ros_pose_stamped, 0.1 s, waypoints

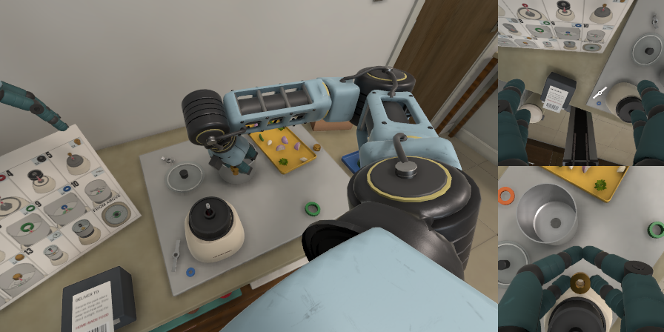R 390 -320 207, 12 -41 -90, -97 -25 -2, 0, tips 19 -4 130, 19 9 130, -19 17 131, -19 -19 131. L 578 1 380, 0 0 -100, 0 -100 0, 112, tips 19 66 131, 19 -66 131, -19 -66 131, -19 66 131. Base. Head -46 50. Camera 107 -58 653, 44 -46 -77, -72 -69 0
right_pose: {position: {x: 0.3903, y: -0.3195, z: 0.2071}, orientation: {x: 0.770, y: -0.598, z: 0.179, w: 0.129}}
right_gripper: {position: 0.0000}
right_thumb: {thumb_x: 0.0186, thumb_y: -0.0044, thumb_z: 0.1301}
right_index: {index_x: 0.0186, index_y: 0.0086, index_z: 0.1302}
right_middle: {middle_x: -0.0186, middle_y: 0.0166, middle_z: 0.1308}
right_ring: {ring_x: -0.0186, ring_y: -0.0187, ring_z: 0.1311}
left_pose: {position: {x: 0.5779, y: 0.0006, z: 0.3801}, orientation: {x: -1.000, y: 0.000, z: 0.001, w: 0.002}}
left_gripper: {position: 0.1117}
left_thumb: {thumb_x: 0.0186, thumb_y: 0.0661, thumb_z: 0.1310}
left_index: {index_x: 0.0186, index_y: -0.0661, index_z: 0.1310}
left_middle: {middle_x: -0.0186, middle_y: -0.0661, middle_z: 0.1310}
left_ring: {ring_x: -0.0186, ring_y: 0.0661, ring_z: 0.1310}
base: {forward: 0.0000, left: 0.0000, turn_left: 0.000}
head: {pan: -0.810, tilt: 0.880}

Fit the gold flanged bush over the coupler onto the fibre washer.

right_pose: {position: {x: 0.3758, y: -0.2364, z: 0.2252}, orientation: {x: 0.770, y: -0.599, z: 0.173, w: 0.136}}
right_gripper: {position: 0.0004}
right_thumb: {thumb_x: 0.0186, thumb_y: -0.0012, thumb_z: 0.1294}
right_index: {index_x: 0.0186, index_y: 0.0045, index_z: 0.1292}
right_middle: {middle_x: -0.0186, middle_y: 0.0118, middle_z: 0.1293}
right_ring: {ring_x: -0.0186, ring_y: -0.0134, ring_z: 0.1290}
left_pose: {position: {x: 0.5775, y: 0.0003, z: 0.3800}, orientation: {x: -1.000, y: 0.000, z: 0.000, w: 0.001}}
base: {forward: -0.0002, left: -0.0001, turn_left: 0.000}
head: {pan: -0.806, tilt: 0.881}
